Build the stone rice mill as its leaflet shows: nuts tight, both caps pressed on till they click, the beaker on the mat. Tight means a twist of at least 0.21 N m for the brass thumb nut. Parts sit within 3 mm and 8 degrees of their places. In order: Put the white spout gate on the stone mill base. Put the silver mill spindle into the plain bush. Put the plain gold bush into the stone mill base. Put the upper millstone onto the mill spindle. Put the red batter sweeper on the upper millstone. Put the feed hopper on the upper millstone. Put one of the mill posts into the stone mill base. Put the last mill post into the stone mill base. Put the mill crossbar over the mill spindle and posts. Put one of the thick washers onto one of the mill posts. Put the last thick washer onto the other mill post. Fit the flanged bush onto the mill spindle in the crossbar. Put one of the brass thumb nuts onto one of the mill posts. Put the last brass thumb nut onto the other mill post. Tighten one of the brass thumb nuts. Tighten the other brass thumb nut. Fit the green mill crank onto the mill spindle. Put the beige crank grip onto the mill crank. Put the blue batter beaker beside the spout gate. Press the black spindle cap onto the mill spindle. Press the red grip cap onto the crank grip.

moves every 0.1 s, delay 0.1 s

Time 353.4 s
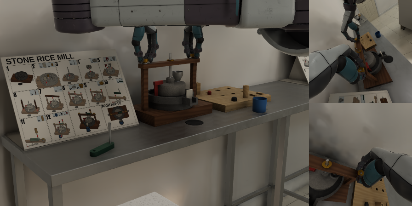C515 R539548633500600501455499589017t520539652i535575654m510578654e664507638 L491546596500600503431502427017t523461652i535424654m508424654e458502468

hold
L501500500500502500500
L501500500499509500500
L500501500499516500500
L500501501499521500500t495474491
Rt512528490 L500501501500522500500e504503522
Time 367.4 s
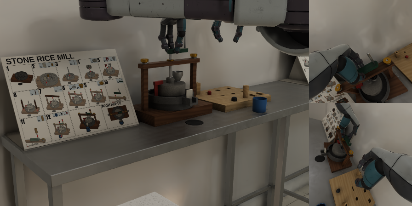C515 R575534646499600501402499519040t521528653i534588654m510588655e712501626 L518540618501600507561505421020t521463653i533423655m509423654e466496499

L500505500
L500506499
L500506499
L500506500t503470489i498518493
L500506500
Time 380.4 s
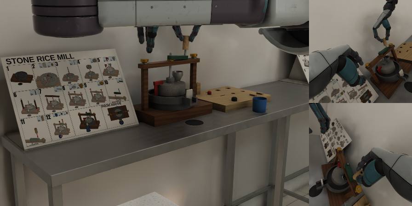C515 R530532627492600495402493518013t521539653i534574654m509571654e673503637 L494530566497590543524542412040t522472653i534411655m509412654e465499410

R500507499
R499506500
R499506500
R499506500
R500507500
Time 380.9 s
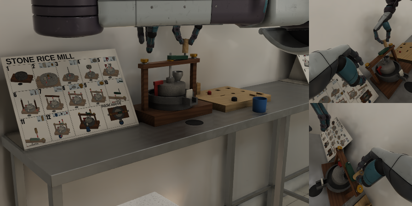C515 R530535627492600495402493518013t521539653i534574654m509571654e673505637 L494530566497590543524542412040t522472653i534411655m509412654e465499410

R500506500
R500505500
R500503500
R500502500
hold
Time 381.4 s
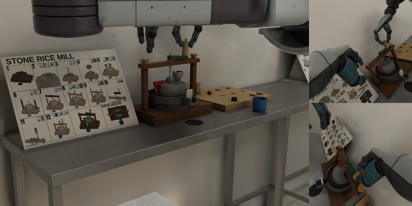C515 R530537627491600495402493518013t521539653i534573654m509571654e673506637 L494530566497590543524542412040t522472653i534411655m509412654e465499410

Rt501509498
Rt501511497
Rt501512497i499496499m499494498
Rt500506499i499498500m500497499
R499500500t499500500i500499500m501500500
R499499500t500499500i500501500m500501500
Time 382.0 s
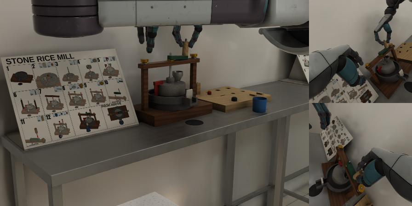C515 R530537627491600495402492518013t522539653i534574654m509571654e673506637 L494530566497590543524542412040t522472653i534411655m509412654e465499410

Rt500499500m500501500
Ri500502500m500501500
Rt500499500m500502500
Rt500495500i500506500m500506500
Rt500490500i500509500m500514500
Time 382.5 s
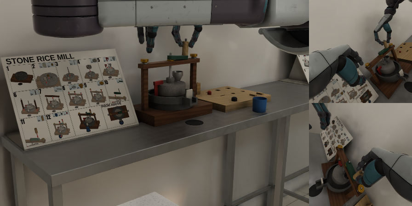C515 R530537627492600495402493518018t521537653i534576654m509574655e673506637 L494530566497590543524542412040t522472653i534411655m509412654e465499410

Rt500490500i500510500m500513500
Rt500495500
Rt500499500m500503500
R500498500t500501500i500502500e499504501 Le498505499
R500489500t500498500i500505500m500504500
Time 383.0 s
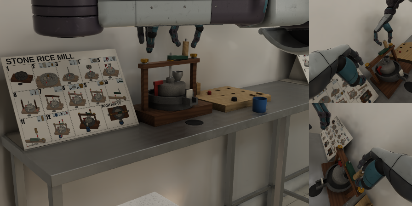C515 R530537627492600495402493518039t521528653i534586654m509587655e673506637 L494530566497590543524542412040t522472653i534411655m509412654e465499410

R501479500t500494500i500508500m500507500
R505471500t500490500i500510500m500510500
R513480498501499500500t500489500i500511500m500511500
R528491498502497499500t500488500i500511500m500511500
R542498499503496499500m500508500
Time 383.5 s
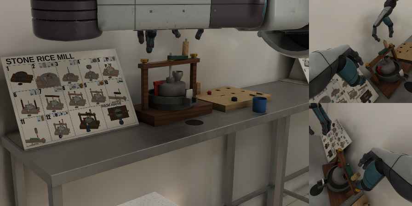C515 R533528626491600496402492517061t521518653i534599654m509599655e674504637 L494530566498590543524542413040t522472653i534411655m509412654e465501410

R553504499503496499500e551498490
R558505498504495499500e557497486
R560506497504495499500e559497482
R559505497504495498500
R559507497503495498500
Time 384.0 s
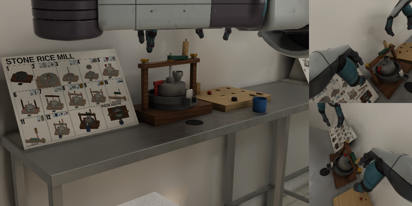C515 R560529626492600503401492509073t521511653i534605654m509605655e698503632 L494530566498590543524542413040t522472653i534411655m509412654e465501410

R559506497503495498500
R560506498503495498500
R560506497504495498500
R560507497504495498500
R557509497504495498500
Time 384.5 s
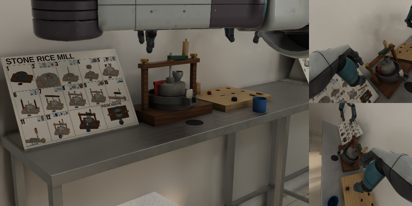C515 R589532625494599510400494500073t521511653i534605654m509605655e727502617 L494530566498590543524542413040t522472653i534411655m509412654e465501410

R549518498503494498500
R538529499503494498500
R523544500503495498500
R511553500504495499500
R503558500504495499500
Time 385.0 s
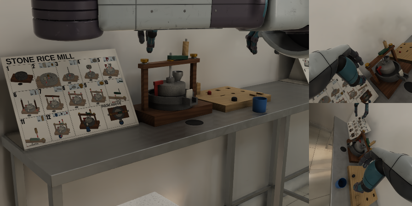C515 R608546624495599516401496491073t521511653i534605654m509605655e748498600 L494530566497590543524542413040t522472653i534411655m509412654e465501410

R501559500504495499500
R501560499504495499500
R501558499504495499500
R500552500504495499500
R499545501503496499500
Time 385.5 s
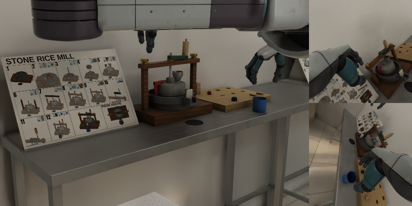C515 R609572624494598521402498483073t521511653i534605654m509605655e747501600 L494530566497590543524542412040t522472653i534411655m509412654e465501410

R498533502
R497522502501499500500
R498512502
R499507501
R500503501
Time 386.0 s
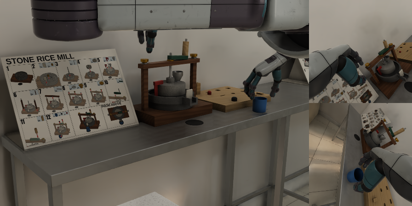C515 R608588625494597524402499479073t521511653i534605654m509605655e744505603 L494530566497590543524542412040t522472653i534411655m509412654e465501410

hold
hold
hold
R499506501t500506500i499496500m500496500
R497512502500500501500t500508500i499494500m500495500
R496515502m500495500e494502506
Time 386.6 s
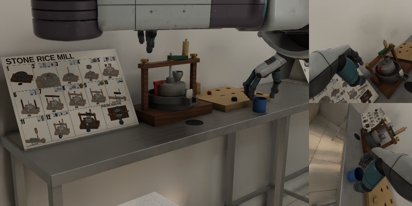C515 R608590626494597524402499479069t521513653i534603654m509604655e744506603 L494530566497590543524542412040t522472653i534411655m509412654e465501410

R497513502t500505500i500495500m500495500
R498509502t500503500i500495500m500495500
R500508501t500503500i500495500m500495500
Rt500503500i500496500m500495500
R500501500t500504500i500496500m500495500
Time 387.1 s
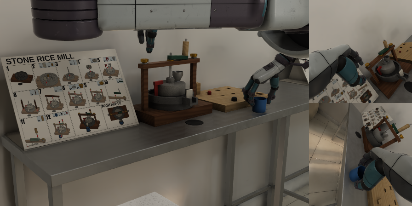C515 R607595627493597524402499479054t521520653i533595654m509596655e742507605 L494530566497590543524542412040t522472653i534411655m509412654e465501410

Ri500501500m500495500
Rt501500500i500501500m500499500
Rt501506499i500498500m500498499
Rt501511498i500494499m500495498
Rt501514498i500493499m500493498
hold
